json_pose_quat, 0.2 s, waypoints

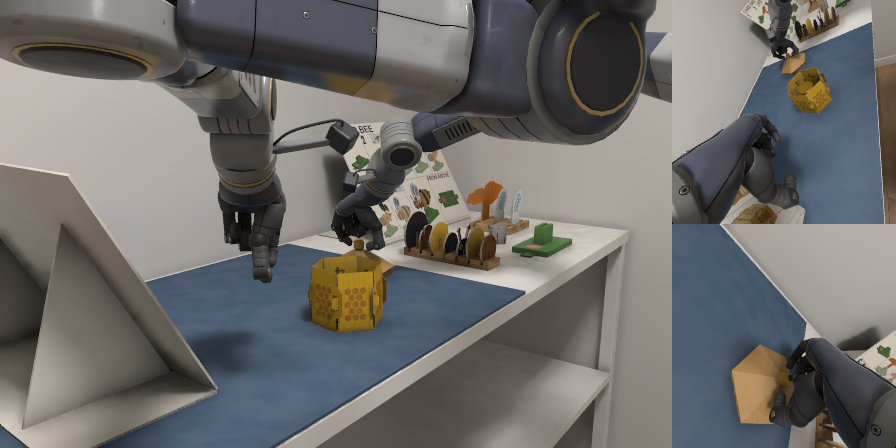R 699 -112 52, 4 -20 -98, 99 16 0, 23, tips 16 20 107, 17 73 108, 6 43 75, -10 40 66, -22 39 60. L 433 238 128, 0 0 -100, -82 57 0, 34, tips 15 -13 110, 15 -81 111, 6 -44 74, -10 -40 66, -21 -39 60. Base. Camera -196 596 340, 79 -58 -21, -59 -81 0
{"right": {"position": [0.699, -0.112, 0.052], "rotation": [0.080, 0.645, 0.757, -0.066], "gripper": 0.023, "thumb": [0.016, 0.020, 0.107], "index": [0.017, 0.073, 0.108], "middle": [0.006, 0.043, 0.075], "ring": [-0.010, 0.040, 0.066], "little": [-0.022, 0.039, 0.060]}, "left": {"position": [0.433, 0.238, 0.128], "rotation": [0.001, -0.461, 0.887, 0.000], "gripper": 0.034, "thumb": [0.015, -0.013, 0.110], "index": [0.015, -0.081, 0.111], "middle": [0.006, -0.044, 0.074], "ring": [-0.010, -0.040, 0.066], "little": [-0.021, -0.039, 0.060]}, "base": [0.000, 0.000, 0.000]}

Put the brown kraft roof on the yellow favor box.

{"right": {"gripper": 0.007, "thumb": [0.017, 0.033, 0.106], "index": [0.018, 0.061, 0.108], "ring": [-0.010, 0.040, 0.067], "little": [-0.021, 0.039, 0.060]}, "left": {"gripper": 0.035, "thumb": [0.015, -0.013, 0.111], "middle": [0.007, -0.044, 0.074], "ring": [-0.010, -0.040, 0.065], "little": [-0.020, -0.039, 0.059]}}
